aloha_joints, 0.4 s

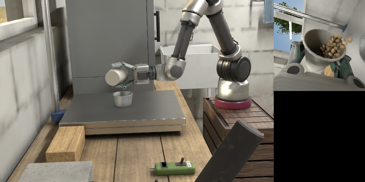R joints -37 24 131 30 -68 79, 836 139 182, 99 16 0, 0 2 -100, 74. Camera 745 1702 528, 0 -97 -26, -100 1 -4
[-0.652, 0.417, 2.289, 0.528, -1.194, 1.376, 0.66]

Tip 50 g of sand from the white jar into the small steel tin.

[-0.657, 0.418, 2.282, 0.533, -1.187, 1.371, 0.62]
